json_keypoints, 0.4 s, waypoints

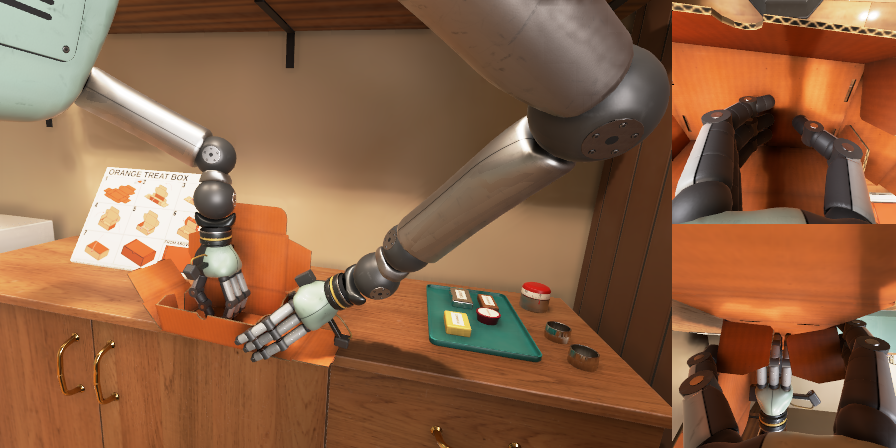R 457 -129 32, 12 83 -55, -99 6 -12, 126, tips 0 -82 139, 23 66 149, 0 69 148, -23 82 140. L 485 -7 20, 0 -1 -100, 8 100 -1, 21, tips 0 19 143, 23 -19 146, 0 -19 146, -23 -21 146. Base. Camera -112 -347 354, 96 17 -21, 19 -98 6
{"right": {"points": [443.1, -228.4, 97.0, 529.7, -133.3, 40.5, 385.0, -124.4, 22.5], "thumb": [0.0, -81.7, 139.1], "index": [23.0, 66.1, 148.9], "middle": [0.0, 69.1, 147.9], "ring": [-23.0, 82.5, 140.5]}, "left": {"points": [484.7, -5.7, 139.6, 486.2, 13.6, 19.4, 483.1, -26.7, 19.7], "thumb": [0.0, 19.0, 143.4], "index": [23.0, -19.2, 145.7], "middle": [0.0, -19.2, 145.7], "ring": [-23.0, -20.7, 145.7]}, "base": [0.0, 0.0, 0.000]}

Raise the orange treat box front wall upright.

{"right": {"points": [445.7, -228.1, 97.1, 523.0, -131.6, 41.0, 397.3, -122.3, 27.1], "thumb": [0.0, -59.8, 148.1], "index": [23.0, 42.7, 149.9], "middle": [0.0, 47.7, 149.9], "ring": [-23.0, 66.9, 147.5]}, "left": {"points": [484.7, -3.8, 133.0, 485.6, 18.9, 13.0, 482.2, -26.4, 13.0], "thumb": [0.0, 21.4, 144.5], "index": [23.0, -20.6, 146.2], "middle": [0.0, -20.5, 146.2], "ring": [-23.0, -21.7, 146.7]}}
